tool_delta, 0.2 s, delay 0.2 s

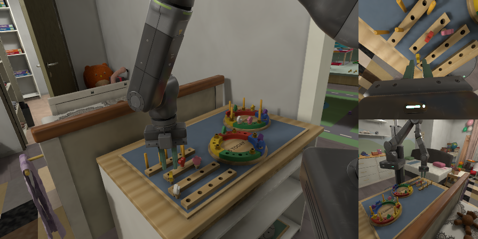R -58 361 529, 0 100 0, 100 0 0, 20. Base. Camera 439, -3 39 92, 100 9 0

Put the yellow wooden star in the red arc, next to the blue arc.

R502500522500500498500 B500500500
